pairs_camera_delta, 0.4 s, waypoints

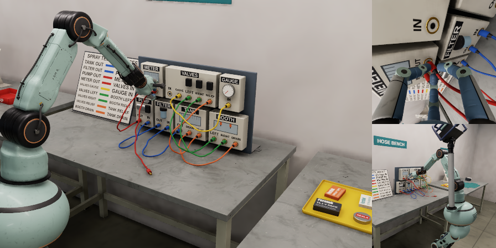R -159 -150 1891, 24 21 95, -60 80 -2, 16, tips 0 -15 147, 14 7 146, -15 8 147. Base. Camera 748, 1 -94 -35

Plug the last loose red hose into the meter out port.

position x=+0 y=+0 z=+0 grip=-11 thumb thumb_x=+0 thumb_y=+5 thumb_z=+0 index index_x=-6 index_y=-3 index_z=+0 middle middle_x=+5 middle_y=-2 middle_z=+0 | base forward=+0 left=+0 turn_left=+0.0
